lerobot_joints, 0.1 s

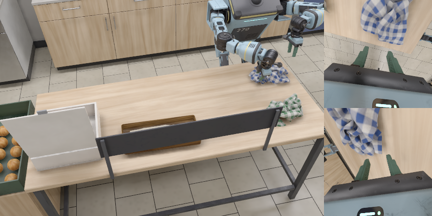R joints 121 16 -89 62 106 -104 -41, 564 -108 95, -34 2 -94, 94 -1 -34, 45. L joints 138 36 -94 111 100 -90 -16, 480 138 173, 12 0 -99, -99 1 -12, 50. Torso joints 364. Base. Camera 1960 -990 1386, -69 11 -71, 20 98 -3
{"right_j1.pos": 121.3, "right_j2.pos": 15.6, "right_j3.pos": -89.0, "right_j4.pos": 62.0, "right_j5.pos": 105.6, "right_j6.pos": -104.3, "right_j7.pos": -40.7, "right_grip.pos": 41, "left_j1.pos": 138.4, "left_j2.pos": 36.4, "left_j3.pos": -93.6, "left_j4.pos": 110.8, "left_j5.pos": 99.7, "left_j6.pos": -89.7, "left_j7.pos": -16.3, "left_grip.pos": 46, "t1.pos": 363.8, "forward.pos": 0.0, "left.pos": 0.0, "turn_left.pos": 0.0}

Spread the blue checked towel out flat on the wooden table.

{"right_j1.pos": 120.5, "right_j2.pos": 15.8, "right_j3.pos": -89.1, "right_j4.pos": 62.4, "right_j5.pos": 105.0, "right_j6.pos": -103.6, "right_j7.pos": -40.6, "right_grip.pos": 41, "left_j1.pos": 135.8, "left_j2.pos": 37.3, "left_j3.pos": -94.5, "left_j4.pos": 115.5, "left_j5.pos": 99.2, "left_j6.pos": -88.5, "left_j7.pos": -12.7, "left_grip.pos": 44, "t1.pos": 363.7, "forward.pos": 0.0, "left.pos": 0.0, "turn_left.pos": 0.0}
